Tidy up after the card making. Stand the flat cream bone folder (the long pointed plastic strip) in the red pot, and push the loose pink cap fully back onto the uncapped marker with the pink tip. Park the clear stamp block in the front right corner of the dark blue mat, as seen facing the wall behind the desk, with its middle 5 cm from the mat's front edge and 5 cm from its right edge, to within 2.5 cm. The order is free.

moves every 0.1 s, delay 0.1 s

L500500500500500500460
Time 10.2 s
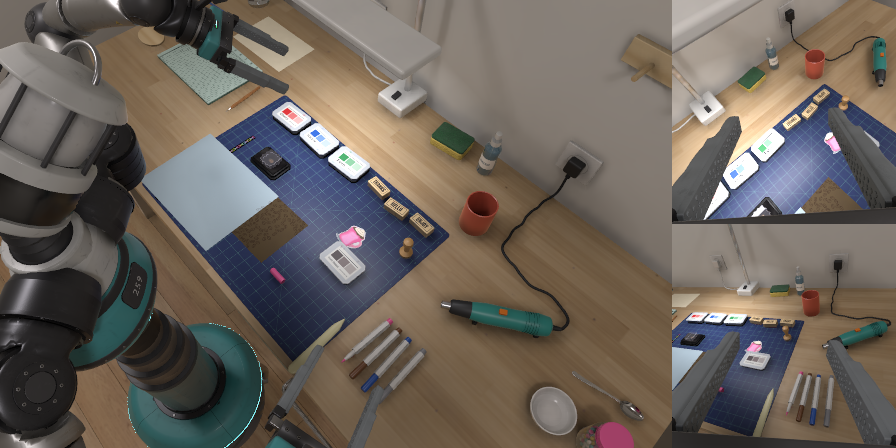C559 R503657289541533585583526450080e433685224 L478645414580559507505505400080e375640434

L501503497502502502460
R500500500 L502508491505505504460
L504516482509511508468
L506524473513518513500
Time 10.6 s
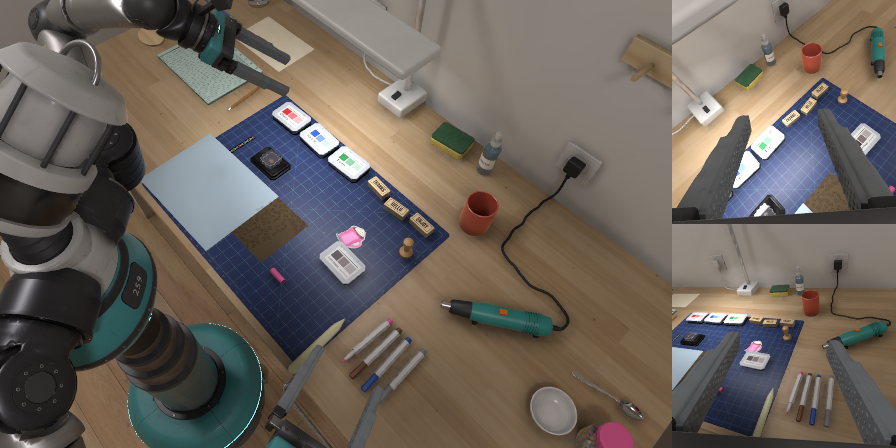C559 R503657289541533585583526450080e433685224 L479647411578562506499510401057e377639435

L508529467516524516500
L509532464516527517500
L508532464515528516500
L507531466513528515500
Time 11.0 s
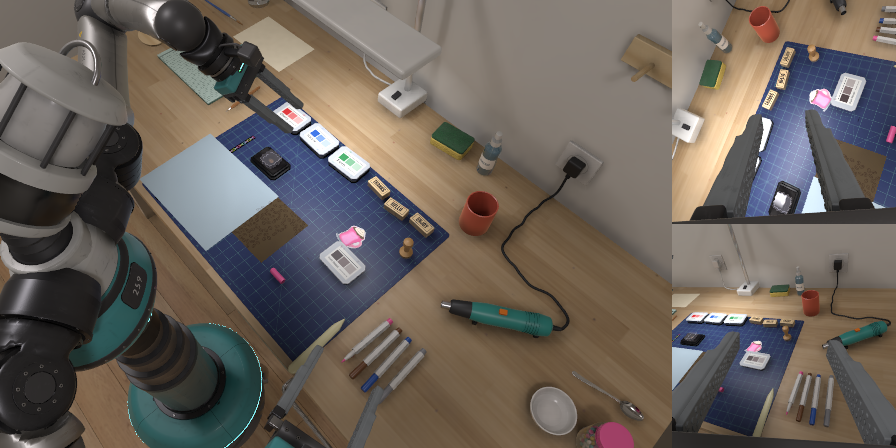C559 R503657289541533585583526450080e433685224 L482660397562579497460528413038e396637441

L507531467511529514500
L508532465509531514500e578543488
L507532463508532513500
L507532463507533513500e553525478
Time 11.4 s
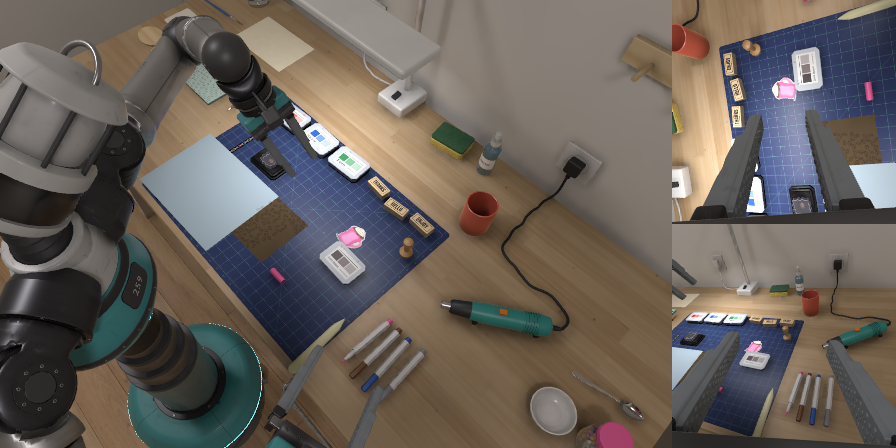C559 R503657289541534585583526450080e433685224 L486674382540591488420528446038e430652441

L506532464505534512500e542518477
L506532465502535511500e532512480
L506533465500535511500e529513479
L506532466498534510500
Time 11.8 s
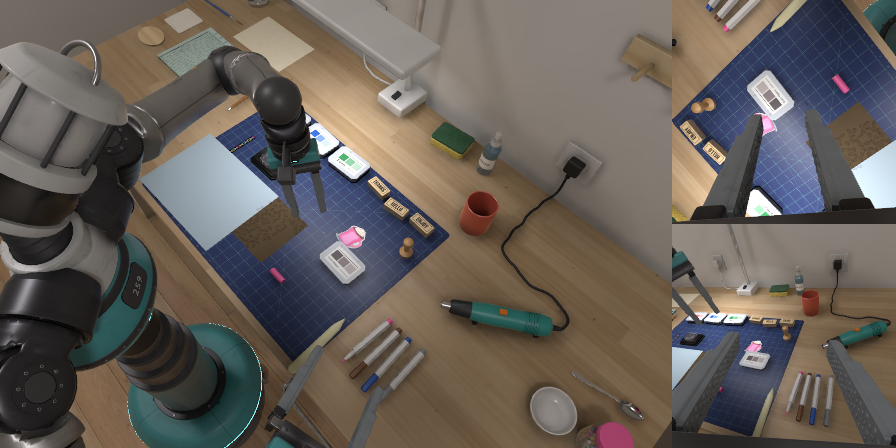C559 R503657289541534585583526450080e433685224 L489688366513597481401513496038e449661431

L506532466495534509500
L505533467493535508500
L505534467491535508500e520515474
L505535468490533507500e519513472
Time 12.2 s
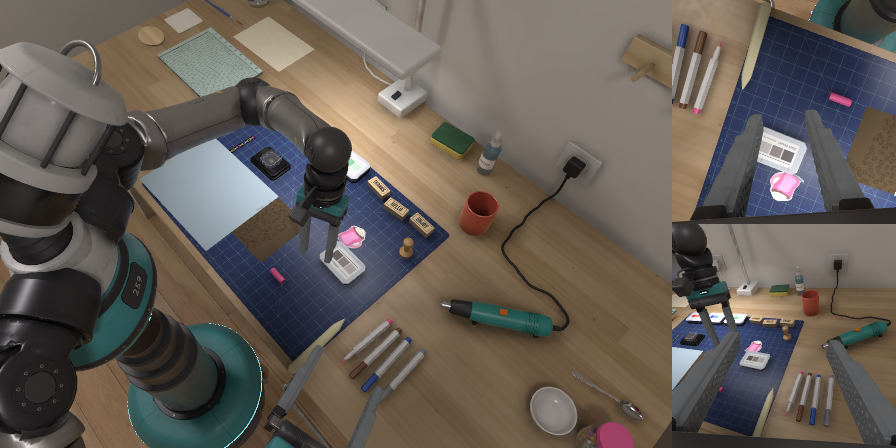C559 R503657289541534585583526450080e433685224 L491702351486596474411500546038e461669419

L506538468491526505500e516517470
L507546466495514503500
L508551466498504500500
L506553471
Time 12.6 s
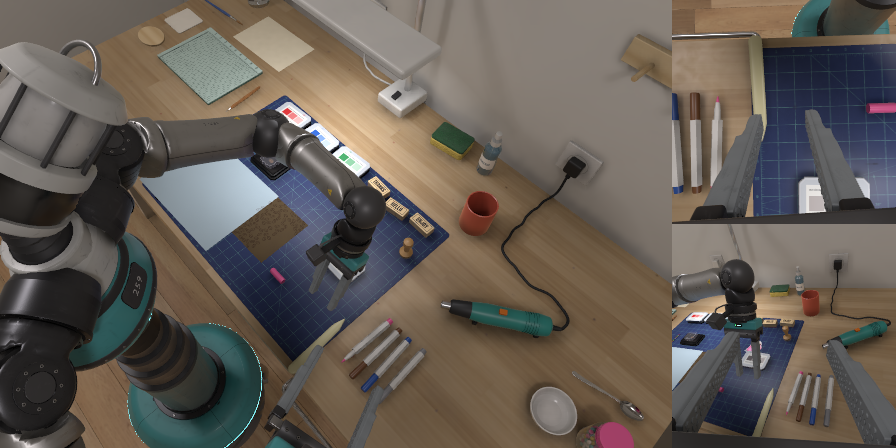C559 R503657289541534585583526450080e433685224 L494721337470591472430499572038e468677406

L504546480
L502533489
L501520495
L500509499
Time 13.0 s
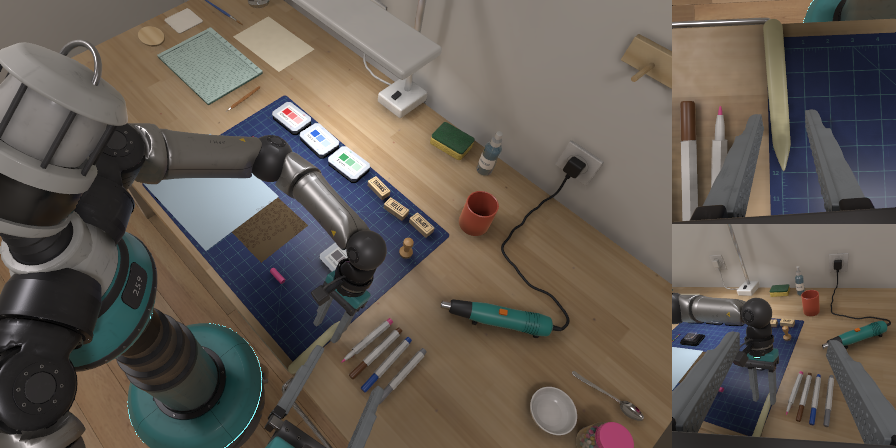C559 R503657289541534585583526450080e433685224 L496739329471591472430500572038e468685397

hold
hold
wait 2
L501500500
L503501500500501500500
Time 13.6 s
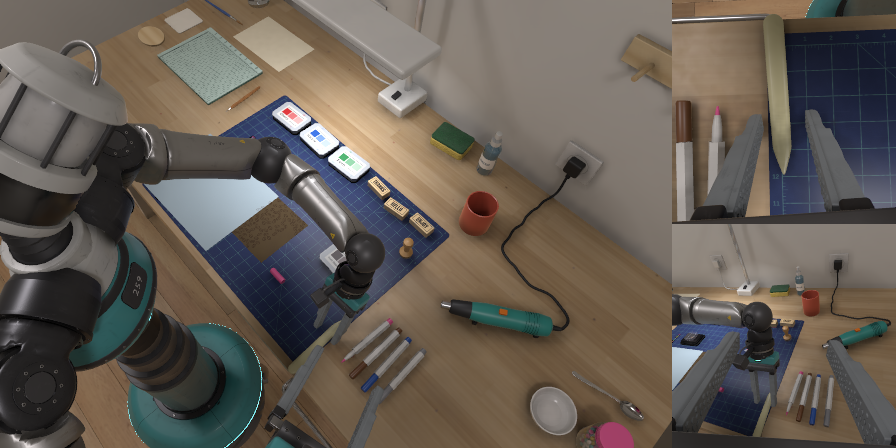C559 R503657289541533585583526450080e433685224 L496740329471591472430500571038e468686397

L505502500
L503503500
L501505500
L500506500
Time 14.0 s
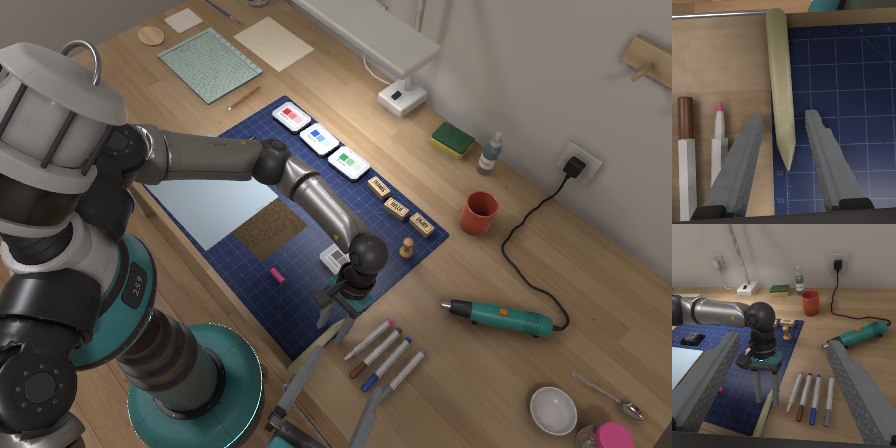C559 R503657289541533585583526450080e433685224 L497741329471591472431500572038e468686396

L500500500
hold
hold
hold
hold
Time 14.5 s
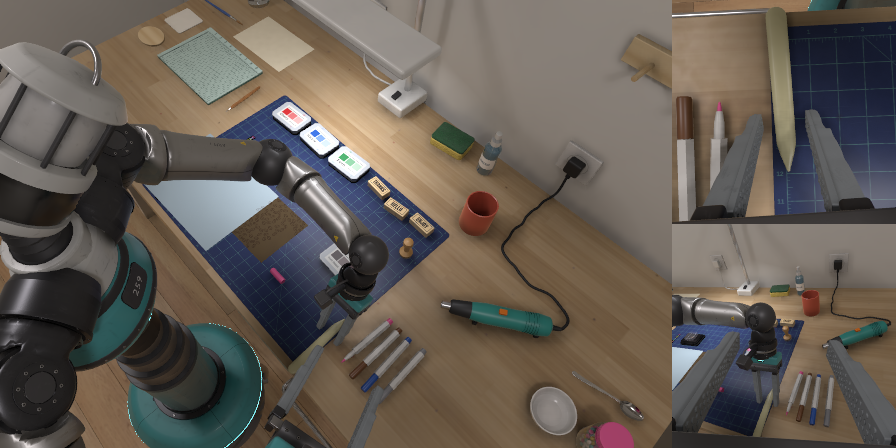C559 R503657289541533585583526450080e433685224 L497741329471591472431500572038e468686395

hold
L500500500500500500462
hold
hold
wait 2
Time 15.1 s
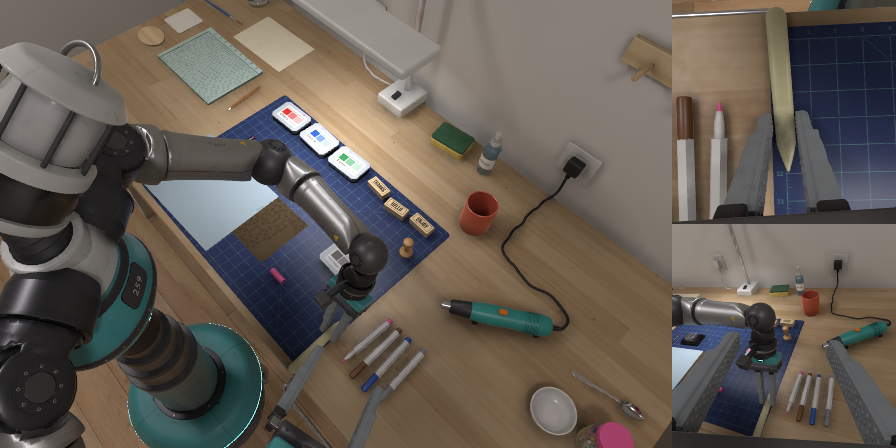C559 R503657289541533585583526450080e433685224 L497741329471591472431500572018e468686396

hold
hold
L500497500
L500493500
L501486500
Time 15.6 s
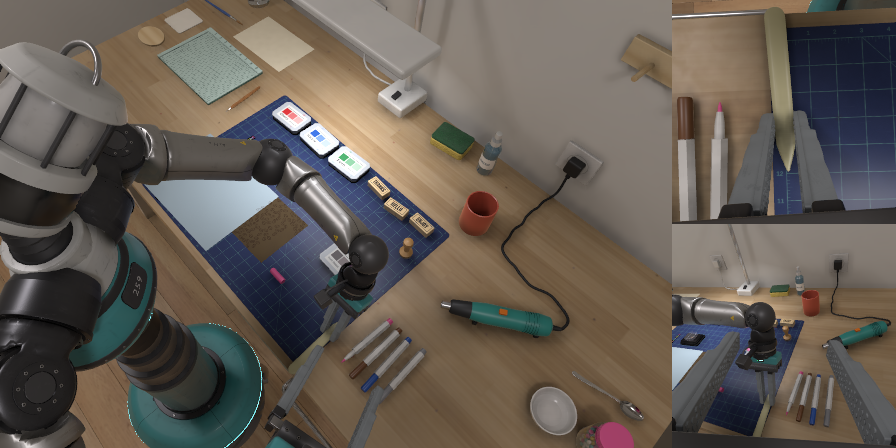C559 R503657289541533585583526450080e433685224 L497740329471591472431500572016e468686396

L501480500
L500483500
hold
hold
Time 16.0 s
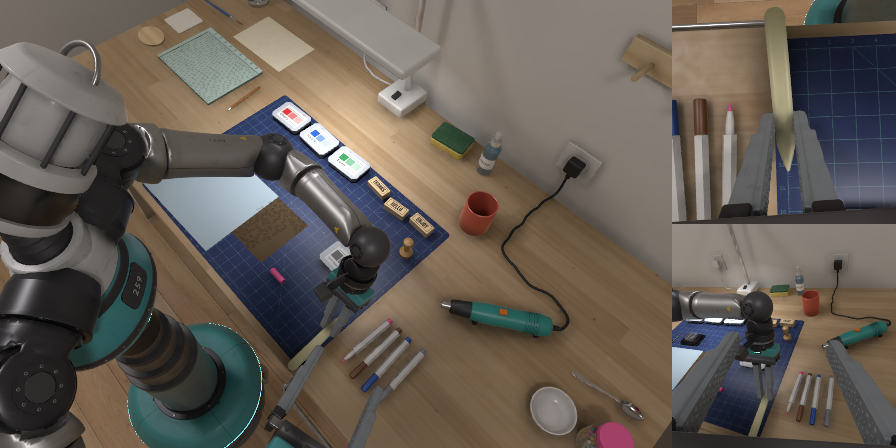C559 R503657289541533585583526450080e433685224 L497733329471592472431500572016e469683397

hold
L502491501
L506481504500501499500
L517471514501503492500
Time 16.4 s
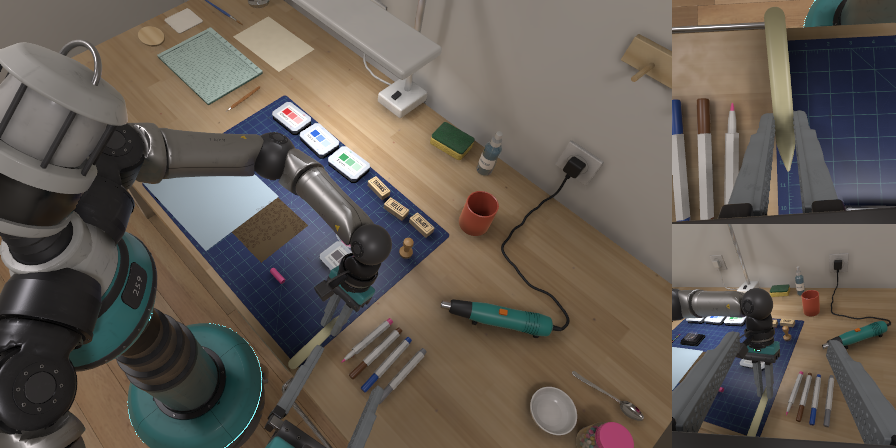C559 R503657289541533585583526450080e433685224 L498731329471591472431500572016e470682397

L530464524503506484500
L540463533504507480500
L545466536505508479500
L548470538506508479500
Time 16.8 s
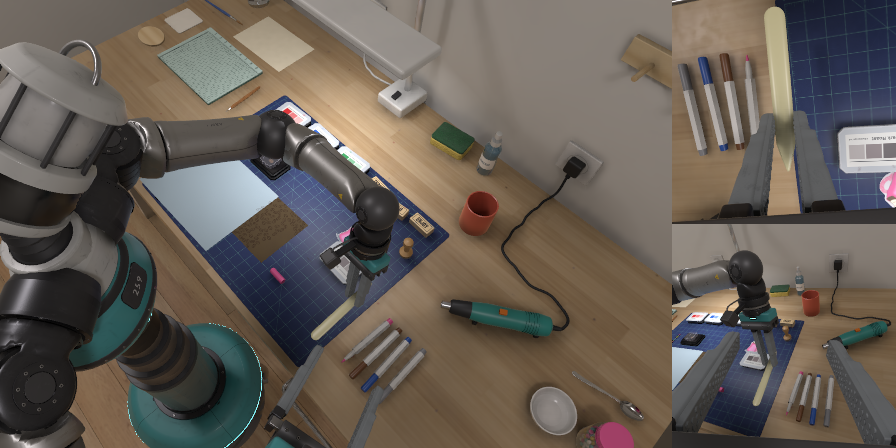C559 R503657289541533585583526450080e433685224 L512716340492597477439513578016e471673402

L550473540507508479500
L551475541508508479500
L552476541508508479500
L552478541509508479500
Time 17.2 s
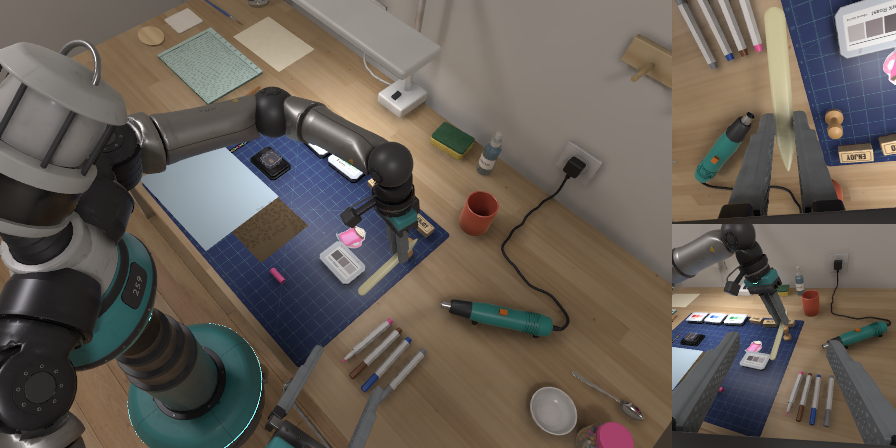C559 R503657289541533585583526450080e433685224 L533703358520597487455521587016e471664407

L552480541511508479500
L553481541512508480500
L554482541512507480500
L555485541512507481500
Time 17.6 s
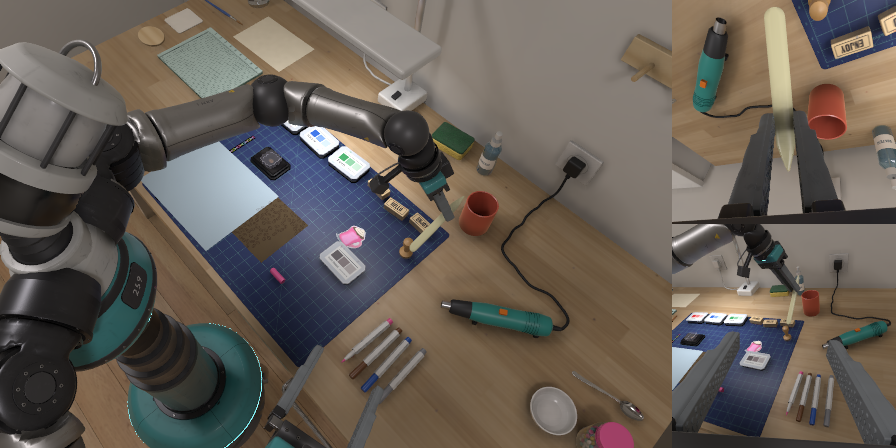C559 R503657289541533585583526450080e433685224 L556694376547588498472517594016e471659409

L555488540513506481500
L554493536514505481500
L551497532513505483500
L539502521508503489500
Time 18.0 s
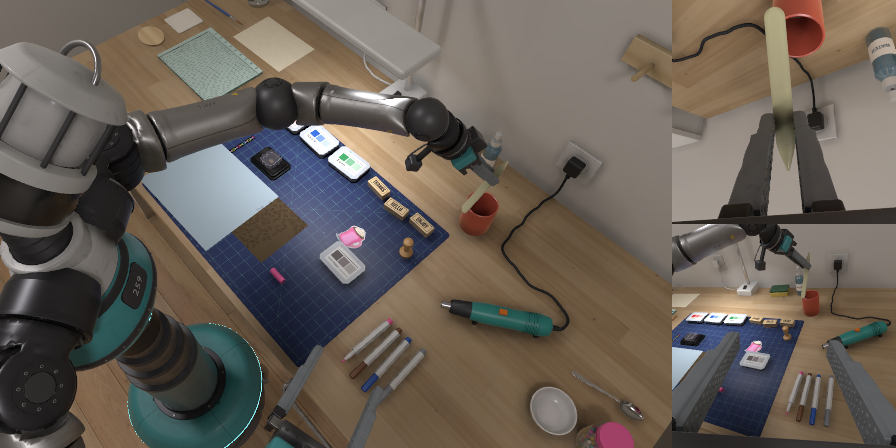C559 R503657289541533585583526450080e433685224 L580689392569572508484504599016e473657406

L524506511504501495500
L511505503
L504503500
hold
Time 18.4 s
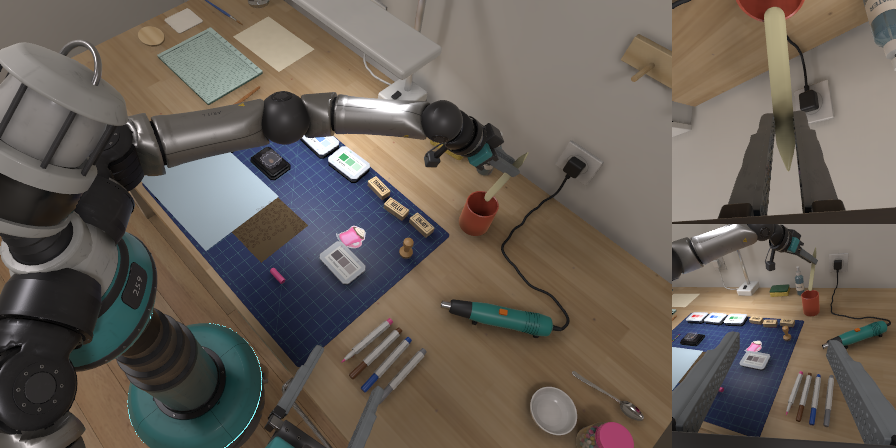C559 R503657289541534585583526450080e433685224 L589690397574566511486500599016e477657397

hold
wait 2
L499501499
hold
hold
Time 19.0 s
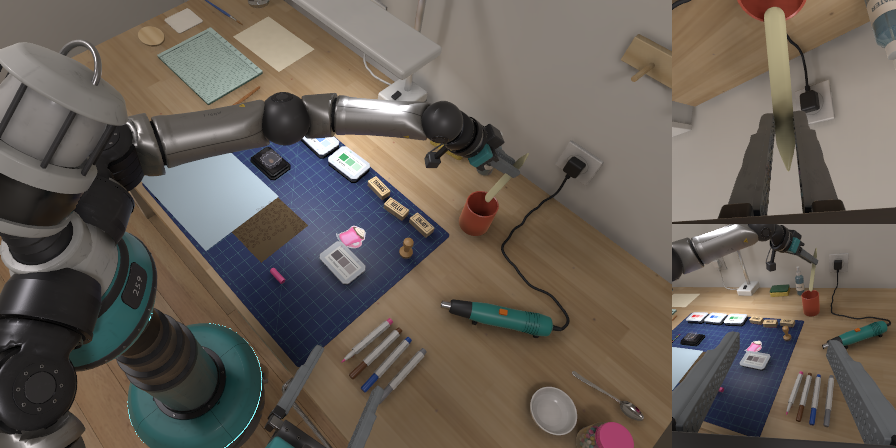C559 R503657289541533585583526450080e433685224 L589691397574566511486500599016e477657397

hold
L499509500
L497519500
L495531500
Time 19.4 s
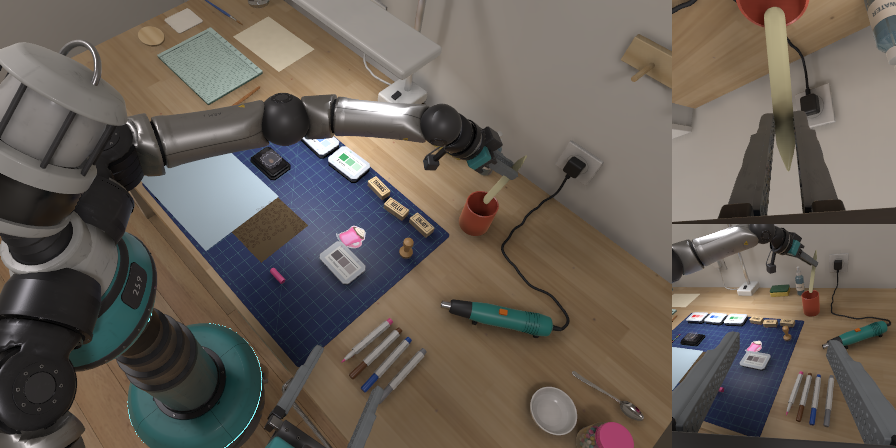C559 R503657289541533585583526450080e433685224 L589694397574566511486500599016e477658397

L494538500500499499500
L495538499
L495533500
L496524500
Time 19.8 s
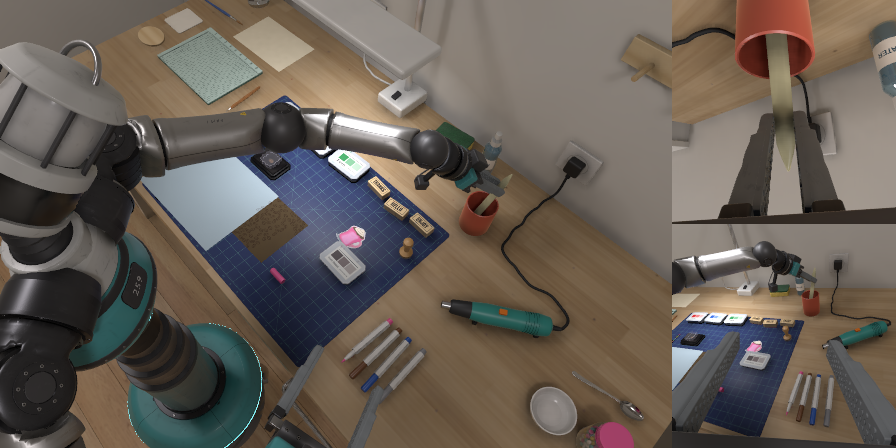C559 R503657289541533585583526450080e433685224 L587709397575565512485500599016e475666399

L498515500500500500521
L499507500
hold
L500500500
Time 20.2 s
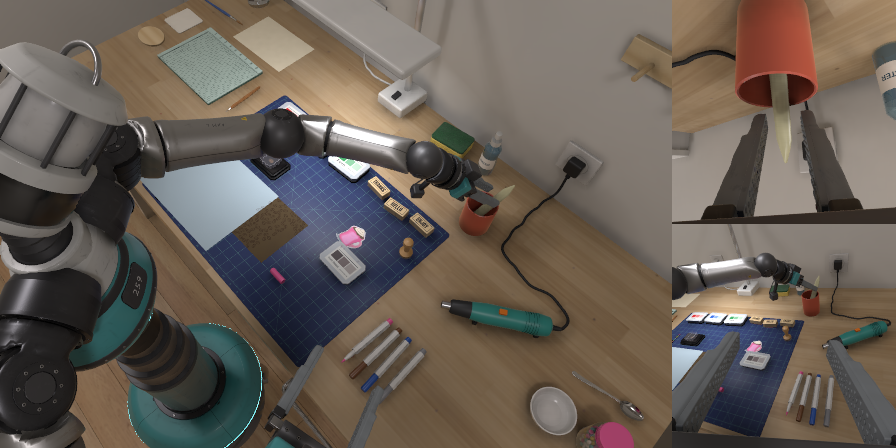C559 R503657289541533585583526450080e433685224 L586715397575565512485500599034e474669399

hold
hold
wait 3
L501499500
hold
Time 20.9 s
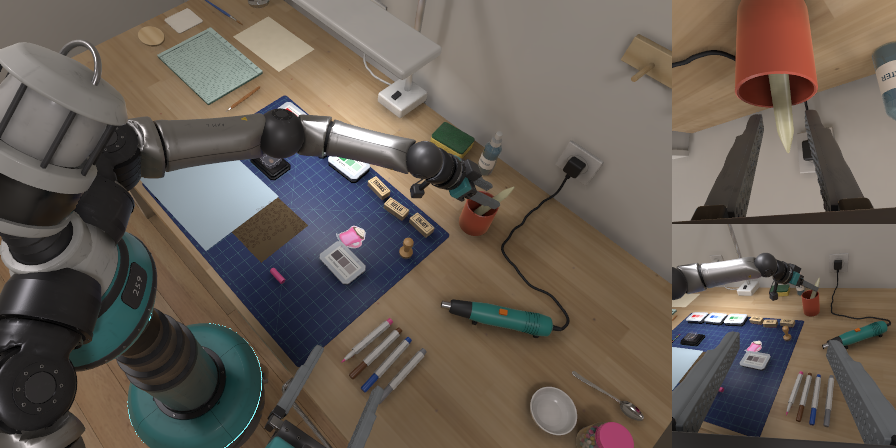C559 R503657289541533585583526450080e433685224 L586715397575566512485500599037e474669399

hold
hold
R500498500 L500498500
R500491500e500491500 L500491500e499493500
R500483500e500483500 L500482501e499485500
